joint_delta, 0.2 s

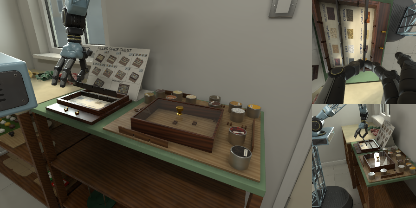R joints -3 52 50 112 -47 47 -112, 480 391 141, -14 -2 -99, -97 -21 14, 0, tips 0 -11 175, 30 95 176, 0 10 177, -30 94 177. Torso joints 577. Base. Camera 94 -457 381, 69 60 -40, 66 -76 0

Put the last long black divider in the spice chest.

R448534492443496514518500t500528484i500501500m500457472r500501500
